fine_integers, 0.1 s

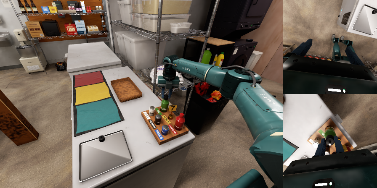R 577 -403 983, 0 0 -100, -48 -88 0, 28. L 334 311 1185, 0 -1 -100, 1 -100 1, 110. Base. Head -24 36. Camera 110 -36 1408, 74 -33 -58, -41 -91 0
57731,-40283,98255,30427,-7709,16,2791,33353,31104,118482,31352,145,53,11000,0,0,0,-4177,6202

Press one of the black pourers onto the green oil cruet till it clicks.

57707,-40322,98310,30397,-7695,7,0,33317,31109,118437,31351,144,54,11000,3,3,1,-4177,6203
